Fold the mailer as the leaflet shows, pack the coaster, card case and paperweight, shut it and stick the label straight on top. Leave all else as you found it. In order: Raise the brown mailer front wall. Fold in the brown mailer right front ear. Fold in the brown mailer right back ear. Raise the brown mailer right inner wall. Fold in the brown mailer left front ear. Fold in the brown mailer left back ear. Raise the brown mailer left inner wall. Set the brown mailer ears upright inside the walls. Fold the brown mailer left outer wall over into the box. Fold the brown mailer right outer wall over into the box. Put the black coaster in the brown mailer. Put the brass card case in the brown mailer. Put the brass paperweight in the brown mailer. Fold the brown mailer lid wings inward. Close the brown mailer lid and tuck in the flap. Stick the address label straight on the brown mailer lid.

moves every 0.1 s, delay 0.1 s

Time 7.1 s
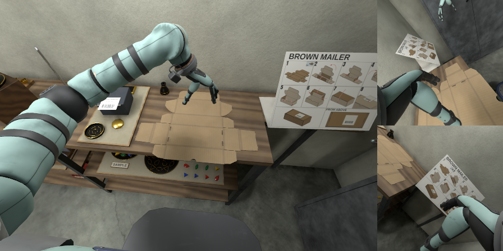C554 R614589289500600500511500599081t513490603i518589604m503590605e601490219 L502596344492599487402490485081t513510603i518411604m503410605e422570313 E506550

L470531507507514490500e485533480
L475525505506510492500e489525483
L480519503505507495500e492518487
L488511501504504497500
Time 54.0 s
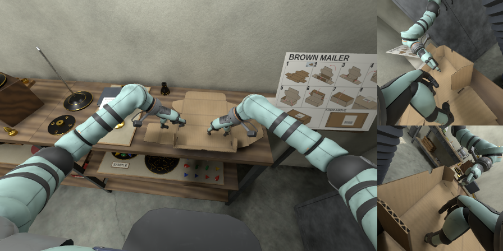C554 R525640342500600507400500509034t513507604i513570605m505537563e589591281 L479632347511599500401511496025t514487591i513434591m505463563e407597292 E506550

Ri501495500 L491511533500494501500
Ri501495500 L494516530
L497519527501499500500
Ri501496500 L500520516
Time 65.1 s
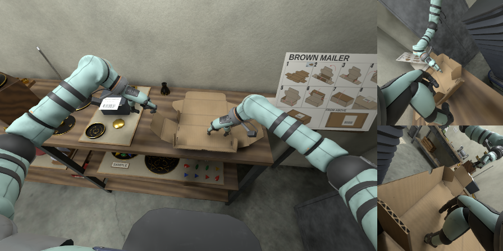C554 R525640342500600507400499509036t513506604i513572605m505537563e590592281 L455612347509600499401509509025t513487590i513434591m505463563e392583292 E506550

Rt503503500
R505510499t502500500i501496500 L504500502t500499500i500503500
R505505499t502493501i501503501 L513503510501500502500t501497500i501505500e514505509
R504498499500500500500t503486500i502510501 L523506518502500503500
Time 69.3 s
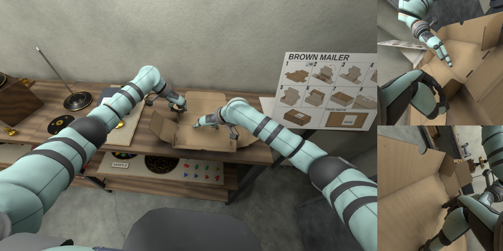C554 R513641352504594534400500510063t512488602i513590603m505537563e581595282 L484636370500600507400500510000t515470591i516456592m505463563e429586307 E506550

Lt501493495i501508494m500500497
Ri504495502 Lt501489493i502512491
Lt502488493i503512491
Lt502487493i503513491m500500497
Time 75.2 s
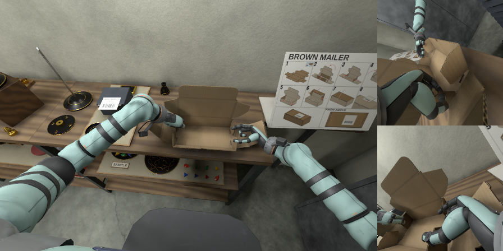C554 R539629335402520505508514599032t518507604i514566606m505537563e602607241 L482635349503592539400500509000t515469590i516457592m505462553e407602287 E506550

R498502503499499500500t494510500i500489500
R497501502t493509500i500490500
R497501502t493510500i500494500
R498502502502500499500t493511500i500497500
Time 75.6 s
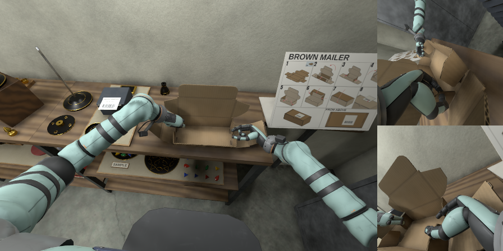C554 R539630336402520505508517598015t519518605i513553605m505537563e602606242 L482635349503592539400500509000t515469590i516457592m505462553e407602287 E506550

R498502502t494508498i501491497m500500499
R498502502502499499500t496523491i505476489m500500498
R497501502503499499500t498532482i507468479m500500497
R497501502503499499500t497524487i505478486m500500497
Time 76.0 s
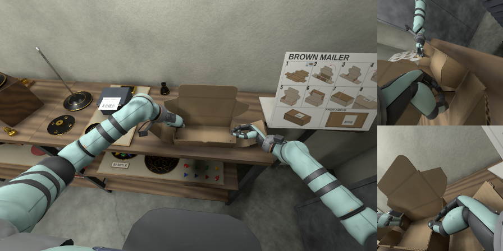C554 R538630337402520506509515598000t520532602i515541602m505537562e601607243 L482635349503592539400499509000t515469590i516457592m505462553e407602287 E506550

R497501503503499500500t496518491i504484490m500500497
R497500503504499500500t494511495i503488493m500500497
R497500503504499499500t493507497i502492496
R497500503504499499500t493504499i501496498m500500497
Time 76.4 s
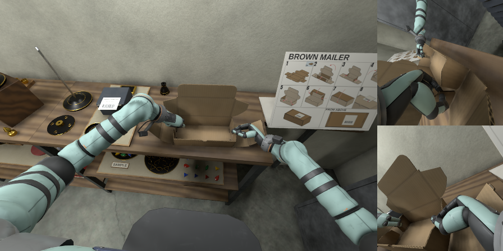C554 R538631338402520507509511599000t523538600i515537600m505537558e599609243 L482635349503592539400499509000t515469590i516457592m505462553e406602286 E506550

R497500503504499500500t492500500i501495499
R497500503504499500500t491498501i500497500m500500498
R497500502503499500500t491496502i499503501m500500498
Rt491491504i498511503m500501506
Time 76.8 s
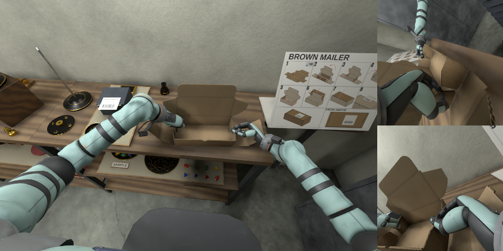C554 R538631340402521508509506599000t523536601i515539603m505537555e596610243 L482635349503592539400499509000t515469590i516457592m505462553e406602287 E506550

Rt489490504m500500508
Rt488490504
Rt486491502
R500499500500500500500t484492501 L500499500
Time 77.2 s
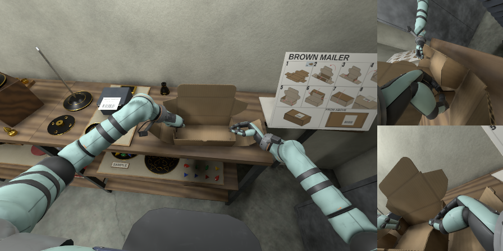C554 R538630340402520509510505599000t521531604i514548605m505537562e596611243 L482635349503592539400499509000t515469590i516457592m505462553e407602287 E506550

Rt483492500i500502500
Rt483493500
Rt483493499
Rt483492499
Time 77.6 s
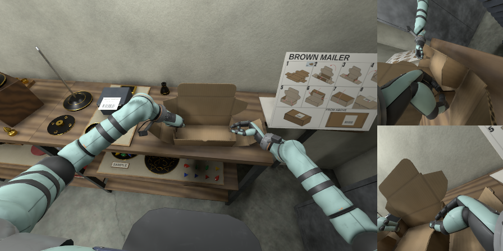C554 R538629340403520510512506599002t517530605i513550605m505537562e597610243 L482635349503592539400499509000t515469590i516458592m505462553e407602287 E506550

Rt483492499
R498504498501497499500t483491499 L501501499
R496507497502495499500t482490499 L501502498
R495509497502494498500 L501503497
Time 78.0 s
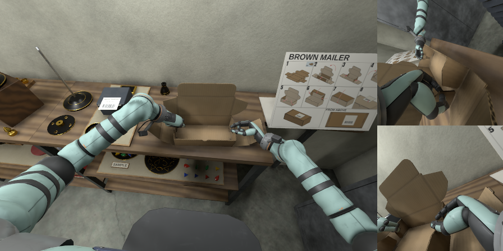C554 R538629341403520510512506599000t515531604i513550605m505537562e597610243 L482635349503592539400499509000t515469590i516458592m505462553e407602287 E506550

R496509497502495498500t481487500
Rt479485500
Rt477483500
R497507498501496500500t476482500
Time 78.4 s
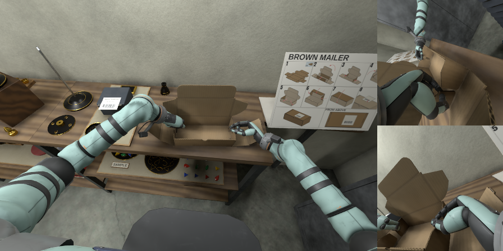C554 R538630341403521509510504599000t517535603i513550605m505537562e596611244 L482635349503592539400500509000t515469590i516457592m505462553e407602287 E506550

Rt475481499
Rt474480499
Rt473475498i499503500
R496508499499495499500t472473497
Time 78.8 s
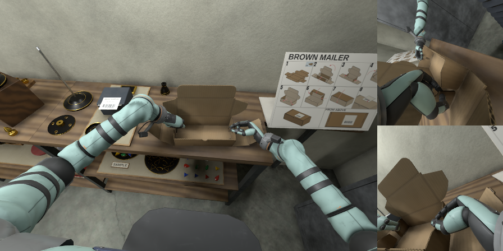C554 R538630341403521509510505599000t517534603i513551605m505537562e596611244 L482635349503592539400500509000t515469590i516457592m505462553e407602287 E506550

R496508501498493499500t471472496
R496509502497492499500t471473495i500503500
R497510503497493500500t470476495
R498510503498493500500i499505500 L501503503
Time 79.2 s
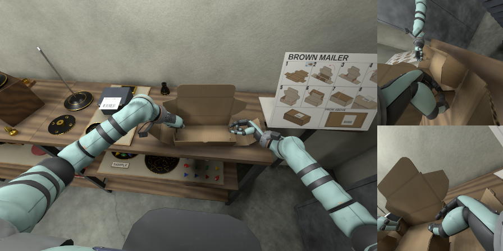C554 R538629342402521505508509599010t516521605i514550605m505537562e598609248 L482635349503592539400500509000t515469590i516458592m505462553e407602287 E506550

R498510504498492499500t477487496i499505501 L501503503500501500500
Rt493509498i500498500m500500499
Rt498527495i501490497m500500497
Rt499540487i503479489
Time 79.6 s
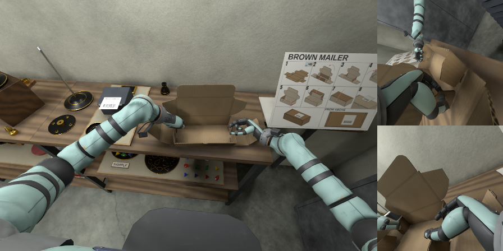C554 R537630343402521501504513599014t518516605i515546604m505537562e598608250 L482635349503592540400500509000t515469590i516458592m505462553e406602287 E506550

Rt499537482i505476484m500500497 Li503514488
Rt497520490i502487491m500500497
Rt495511496i501493497
Rt492503500i500497500m500500497
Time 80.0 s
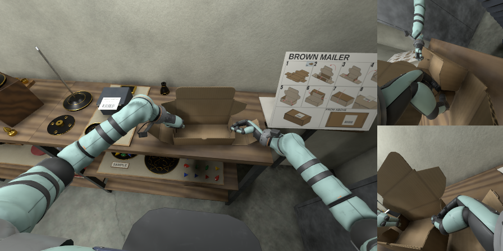C554 R537632342403522499502513599000t522538599i516538600m505537558e598608249 L482636348503592539400500509000t516469590i516458592m505462553e406602286 E506550

Rt492501500i500500501
R497501499502498501500t492500501i500503501m500500498
R497502499505498499500t492497501i499505501m500500498 L501500500
R497502500509498498500t492495502i499507502m500500498 L501500500
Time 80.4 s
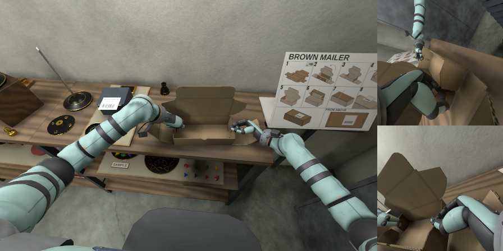C554 R537631342402522499502510599000t522536601i515541602m505537555e597608249 L482636349503592539400500509000t516470590i516458592m505462553e406602286 E506550

R497502500510498498500t491494502i498508502 L501499501
R497502500510497497500t491493502i499508502m500500501
R498503500510497497500t491492502m500500502 L501500501
R498504500509497498500t491491503i499506502m500500503 L501500501
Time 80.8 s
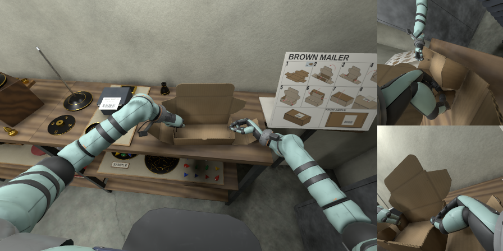C554 R537631343404527502501497600000t522536601i514546603m505537555e594611248 L482635349503592539400500509000t516470590i516458592m505462553e407602287 E506550

R497504500506497499500t491490503m500500503 L501500501
R497504500i499505501m500500503
hold
Rm500500502
Rt501500500i499510499m500500499
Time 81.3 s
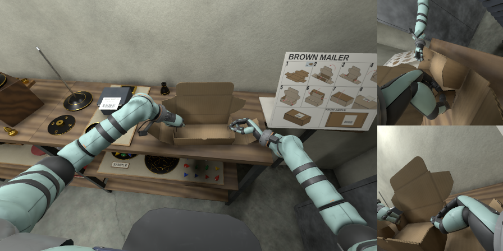C554 R537631343404528504501491600000t522537601i514548604m506537559e592612248 L482635349503592539400500509000t516470590i516458591m505462553e407602287 E506550

Rt501500500m500500499
R498504500501498500500t499500500i499510499
Ri498512499
Rt497498501i497515501
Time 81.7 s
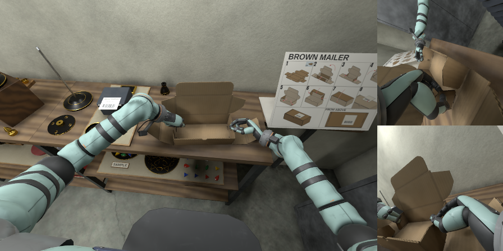C554 R537631342404529503500490599000t525539600i515550601m506537558e592612248 L482635350503592539400500509000t516470591i516458591m505462553e406602287 E506550

Ri496520503
Ri496519503
Ri499500502
Ri499494501
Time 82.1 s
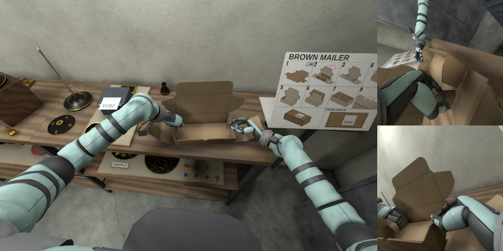C554 R537631342404528503500489599000t526541599i513561603m506537558e592612248 L482635350503592539400500509000t516470591i516458591m505462553e407602287 E506550

Ri500490501 Lt499487493i503513489
Ri500490500
Ri500494500
Ri499501500
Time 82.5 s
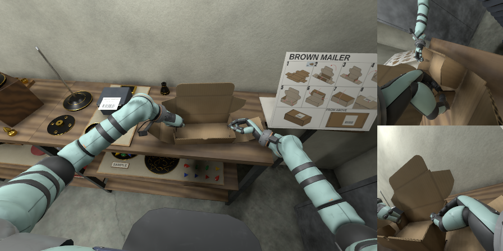C554 R537631342404528502500490599000t527541599i514550604m506537558e592612247 L482635349503592539400500509000t515470590i516458591m505462553e407602286 E506550

hold
R499499498499499500500
R499494499496498500500i499511499
R500491500493498501500
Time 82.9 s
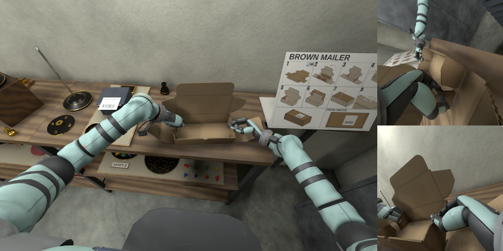C554 R537631342404528501499492600000t526540600i513551604m506537558e592612247 L482635349503592539400500509000t515470590i516458591m505462553e406602286 E506550

R500491503488498502500i499509499
R500493505485499502500i500501500
R500495504487499502500i501497501
Ri502494502
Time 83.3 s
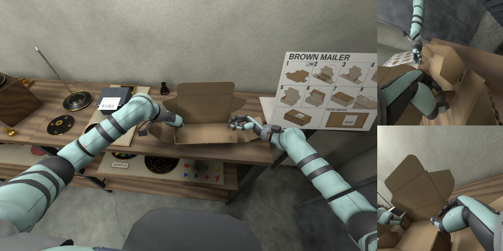C554 R537628343403524494497510599000t522537601i513559603m506537558e597607252 L482635349503592539400499510000t515470590i516458591m505462553e406602286 E506550

Ri502493502 L501500499
Ri502498501
Ri502501500 L500499499
Ri502502500
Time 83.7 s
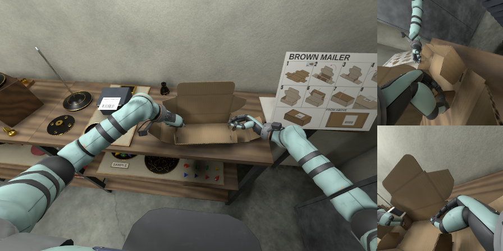C554 R537628344403524493496513599000t522537601i515554605m506537558e598605253 L482635349503592539400500510000t515470590i516458591m505462553e406601286 E506550

L500499499
hold
Ri501500501
R500498500499500500500
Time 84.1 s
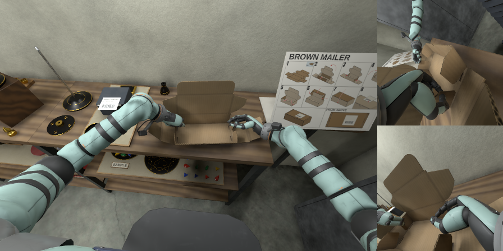C554 R537628344403524493496513599000t522537601i517555605m506537558e598605253 L482635349503592539400500510000t515470590i516458591m505462553e406601286 E506550

R500495501496501501500 L501500498
R500494502494502501500
R501495501495502500500
R501497500498501500500
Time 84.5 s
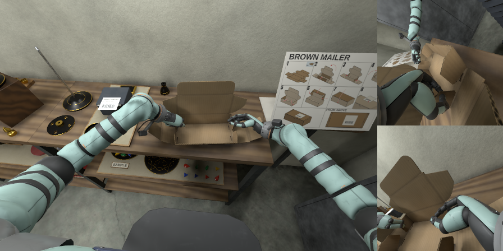C554 R537626345403522493498519598000t522537601i518555606m506537558e600603254 L482635349503592539400500510000t515470590i516458591m505462553e406601286 E506550

hold
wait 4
R500499500
hold
hold
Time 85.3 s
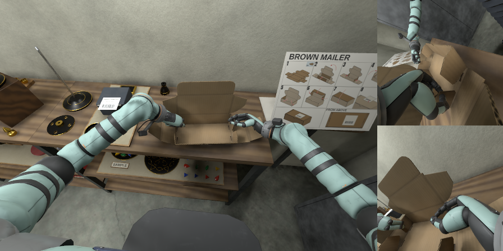C554 R537626345403522494498520598000t522537601i518555606m506537558e601603255 L482635349503592539400500510000t515470590i516458591m505462553e406601286 E506550

Rt498502500i500502500
Rt490489503
Rt491476503
Rt493464502
Rt498469501
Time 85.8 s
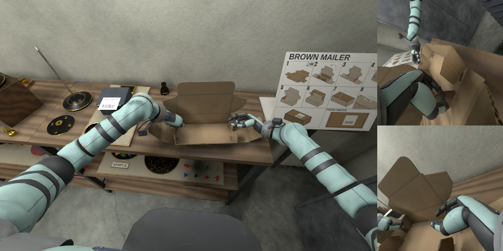C554 R537626345403522494498520598007t515528604i518557606m506537558e600603255 L482635349503592539400500510000t515470590i516458591m505462553e406601286 E506550

Rt500478500
Rt500484498
hold
hold
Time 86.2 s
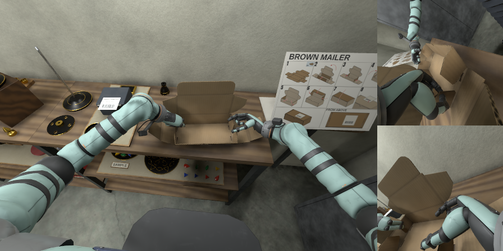C554 R537626345403522494498520598040t513495605i518557606m506537558e600603255 L482635349503592539400500510000t515470590i516458591m505462553e406601286 E506550

hold
R500500497
R501502495
R501503495
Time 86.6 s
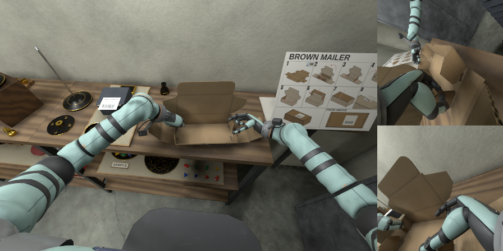C554 R537626344403522494498520598045t513490603i518557606m506537558e601603254 L482635349503592539400500510000t515470590i516458591m505462553e406601286 E506550

R501502496
R500503497
R500504498
R500504499
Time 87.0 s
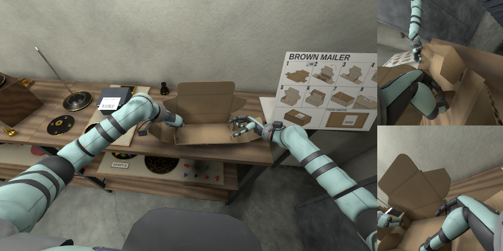C554 R537628343403522494498520598045t513490603i518557606m506537558e600604253 L482635349503592539400499510000t515470590i516458591m505462553e406601286 E506550

R500504499i500501499
R500504499i500503499
Rt498499499i498506499
Rt497501499i497509500
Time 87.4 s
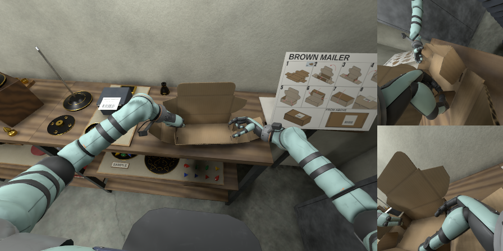C554 R538630343403522494498520598044t514489603i519554604m506537558e599605253 L482635349503592539400500510000t515470590i516458591m505462553e406602287 E506550

Rt496503500i496512501
Rt496509502i495513502
Rt497509502i495511502
R500505501500500500500
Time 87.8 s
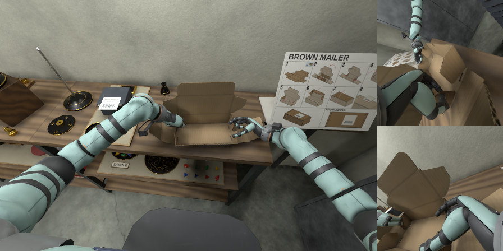C554 R538629344403522494498519598043t513492603i517557605m506537558e600605254 L482635349503592539400500510000t515470590i516458591m505462553e407602287 E506550

R500507501502500500500
R500508501t500491498i502498500
R500507501500500500500i502497499
Rt496495498i503497499
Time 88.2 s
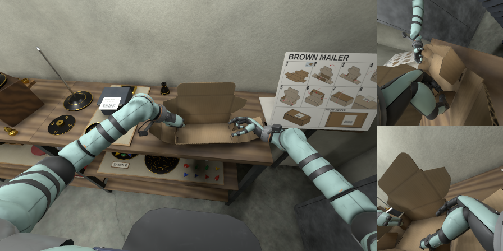C554 R538630344403523495499515599040t516495604i517558606m506537558e599606253 L482635349503592539400500510000t515470590i516458591m505462553e407602287 E506550

Rt491503500i501500500
Rt488510502i498505501
Rt493518504i495509501 Lt500486493i503512491
Rt499531503i494511501
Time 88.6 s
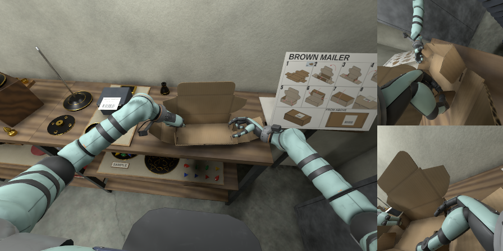C554 R538630343403523495499516599044t518489603i520554605m506537558e598606253 L482635349503592539400500510000t515470590i516458591m505462553e407602287 E506550

Rt499539500i493512500
Rt497538496i493513500
Rt495535491
R500506502498500501500t495529489i496513501
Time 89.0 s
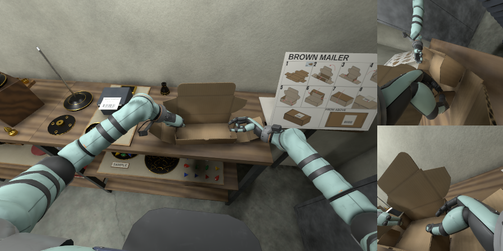C554 R538630344403523495499515599009t519526605i516557605m506537558e598606253 L482635350503592539400500510000t515469591i516458592m505462553e407602288 E506550

R500506502t495516491i499513501
Rt495496498i502511501
hold
Rt493464510i501494498
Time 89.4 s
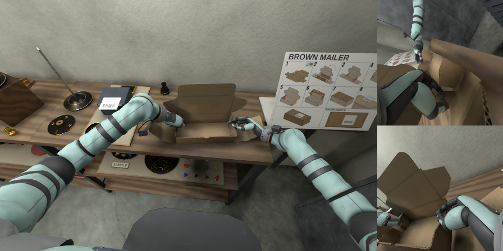C554 R538630344403522496499514599000t515551595i517562606m506537558e598606253 L482635349503592539400500510000t515469591i516458592m505462553e407602287 E506550

Rt492459510i499489497
Rt491459508i499490497
Rt486462500
Rt482470497
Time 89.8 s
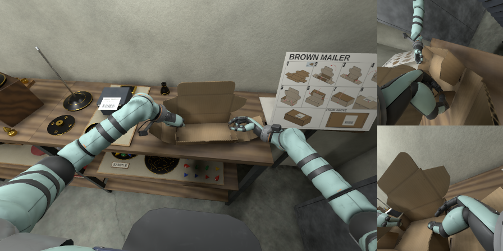C554 R538630344403522495499516599012t520521605i518553604m506537558e598606252 L482635349504592539400500510000t515469591i516458592m505462553e407602286 E506550

Rt480488498i500499500
R502503498499500499500
R501501499495500499500
R501500500491499500500 L501500499
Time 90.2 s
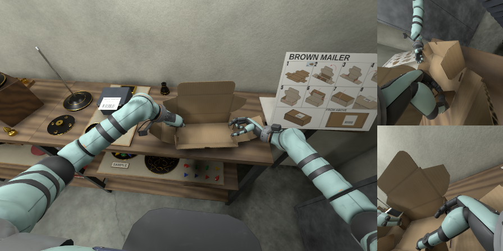C554 R538630343403522495499518598038t519493604i518551603m506537558e599605253 L482635349503592539400500510000t515469591i516458592m505462553e407602287 E506550

R501500500490499500500t483500498
R501500499494500499500t485495496i500501500
Rt488491496
R500501499t491492496
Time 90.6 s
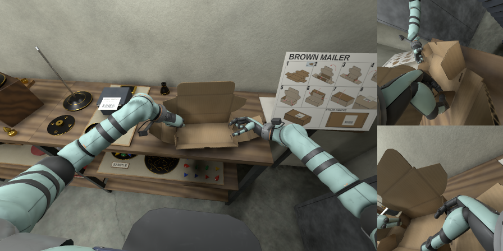C554 R538630343403522492499531595039t510492603i518550603m506537558e602601256 L482635349503592539400500510000t515469591i516458592m505462553e406602286 E506550

R500499499500500500500i500501500 L500499499
Rt496500499i499500500
Rt498503501i499498500
hold
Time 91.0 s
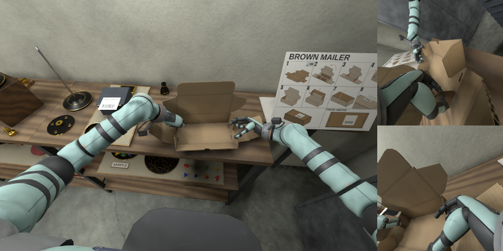C554 R538629343403522492499532595048t505484600i518550603m506537558e603600255 L482635349503592539400500510000t515469591i516458592m505462553e406602286 E506550

hold
Rt496497498
R500500500499500500500t495494496 L500499500
R500500500497500500500t494493495
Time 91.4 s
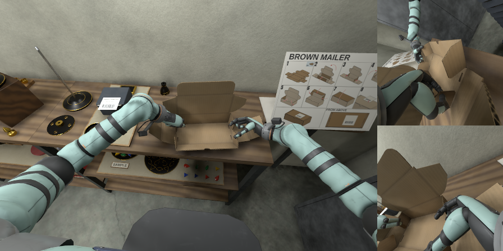C554 R538629343403522492499532595046t506484601i517548603m506537558e603601255 L482635349503592539400500510000t515469591i516458592m505462553e406601286 E506550

R500500499t496495496
Rt497496497
hold
hold
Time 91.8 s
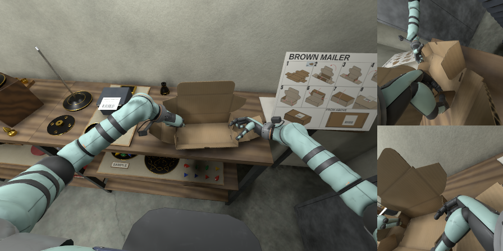C554 R538630343403522491499534594053t501477596i517547603m506537558e603600256 L482635349503592539400500510000t515469591i516458592m505462553e406601286 E506550

hold
R500496501498499500500
R501491503496498500500
R501488504496499500500
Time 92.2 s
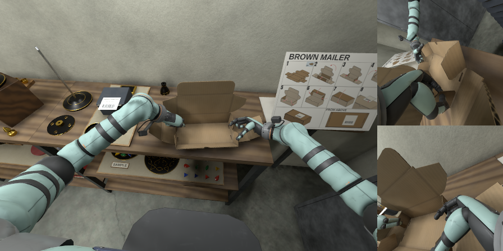C554 R538629344403521490499535594053t500477595i517547603m506537558e603599257 L482635349503592539400500510000t515469591i516458592m505462553e406601286 E506550

R501488503497499500500 L500500499
R501492501
hold
hold
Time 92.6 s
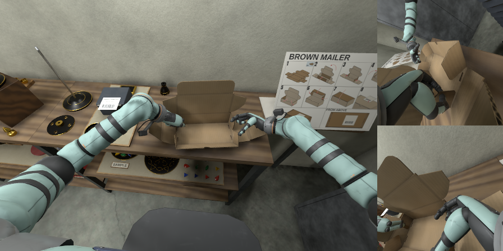C554 R538625345403521488497539592054t500477595i517548603m506537558e605596259 L482635349503592539400500510000t515469591i516458592m505462553e406601286 E506550

Rt514501503i501510503
Rt513509507
Rt510519509
Rt502524506
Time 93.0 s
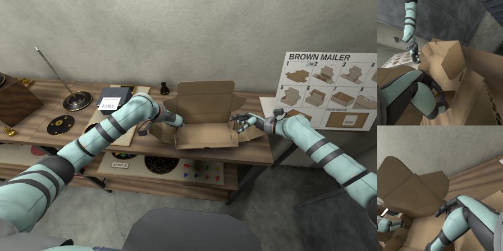C554 R538625345403521488497539592053t511481600i518556605m506537558e605596259 L482635349503592539400500510000t515469591i516458592m505462553e406601286 E506550

Rt500531505
Rt500531501
Rt501525499
hold
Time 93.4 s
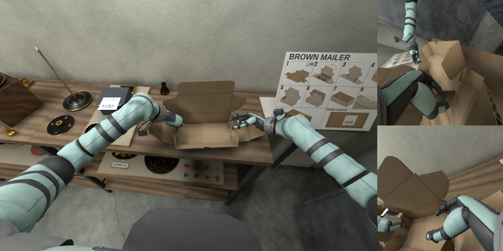C554 R538625345403521488497539592019t512516606i518558606m506537558e605596259 L482635349503592539400500510000t515469591i516458592m505462553e406601286 E506550

hold
hold
hold
hold
R500501499
